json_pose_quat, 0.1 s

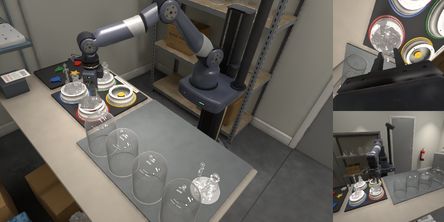R 619 -203 136, 0 0 -100, -71 -71 0, 30. Base. Camera 1031 570 763, -58 -49 -65, -69 72 8
{"arm": {"position": [0.619, -0.203, 0.136], "rotation": [0.001, 0.923, -0.384, 0.001], "gripper": 0.030}, "base": [0.000, 0.000, 0.000]}

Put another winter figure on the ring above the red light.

{"arm": {"position": [0.619, -0.202, 0.136], "rotation": [0.001, 0.924, -0.383, 0.001], "gripper": 0.000}}
